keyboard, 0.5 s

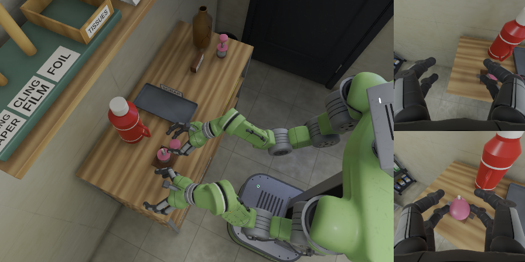R -86 949 378, -83 56 -8, -9 0 100, 56, tips 18 -36 147, 18 36 146, -18 28 148, -18 -27 148. L -125 865 182, -75 63 21, 27 0 96, 90, tips 18 53 146, 18 -53 146, -18 -52 146, -18 52 146. Base. Camera 1954, 1 91 41, 100 -1 0

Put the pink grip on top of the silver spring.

R> a47 f8 s6 x1
